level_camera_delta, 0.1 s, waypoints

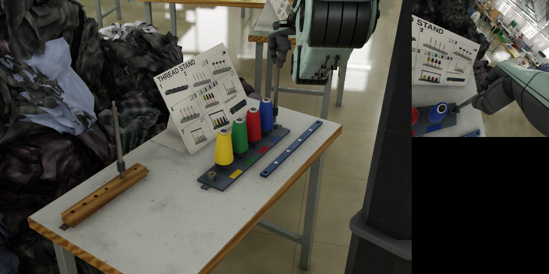R 247 652 1616, 0 100 1, -34 -1 94, 9, tips 22 36 149, 22 74 150, 8 54 84, -14 50 75. Camera 1695, -1 51 86, 100 1 0

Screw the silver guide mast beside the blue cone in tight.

R500500500500500500496t487504500i512497500m500500499r500501498
